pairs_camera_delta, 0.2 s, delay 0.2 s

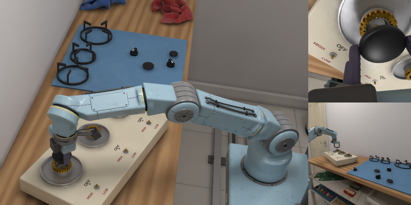R -265 172 1477, -11 76 64, -55 -58 60, 58. Base. Camera 1252, 9 -76 -64

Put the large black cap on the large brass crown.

position x=-2 y=+8 z=+6 grip=-4 | base forward=+0 left=+0 turn_left=+0.0
